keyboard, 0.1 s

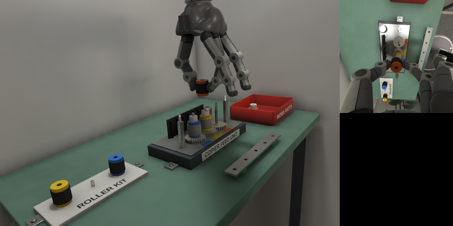R 68 117 605, 0 100 -1, 74 0 -67, 25, tips 0 -26 175, 30 95 176, 0 23 178, -30 94 176. Camera 276, -3 30 96, 100 9 0

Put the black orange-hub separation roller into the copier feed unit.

> d10 f5 w7 x15 thumb 0 -3 1 middle 0 3 1
